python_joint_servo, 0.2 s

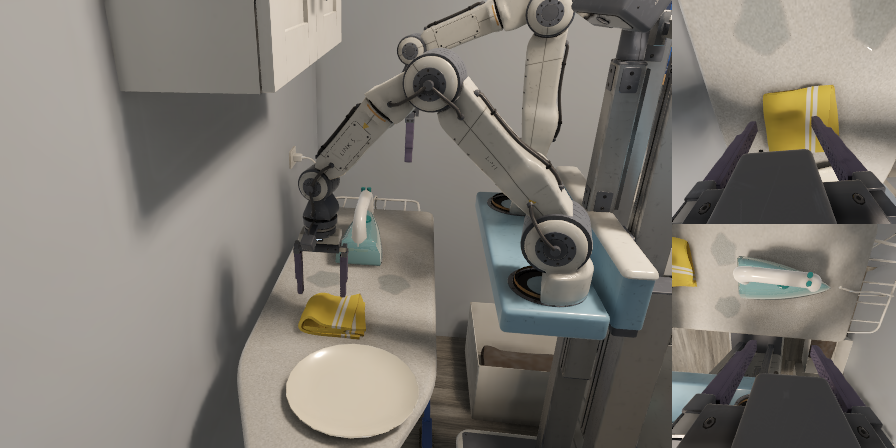R joints 13 -9 122 0 66 -13, 540 -246 1143, 0 0 -100, 0 -100 0, 80. L joints -13 36 105 0 39 -77, 703 91 939, 0 0 -100, -100 0 0, 80. Torso joints 740. Camera 517 1032 1540, 15 -89 -42, -99 -16 -1
right.servo_j([0.231, -0.150, 2.132, 0.000, 1.159, -0.231])
right.gripper.move(0.080)
left.servo_j([-0.219, 0.628, 1.829, -0.002, 0.683, -1.352])
left.gripper.move(0.080)
torso.move(0.740)

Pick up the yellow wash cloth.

left.servo_j([-0.214, 0.669, 1.836, -0.003, 0.636, -1.355])
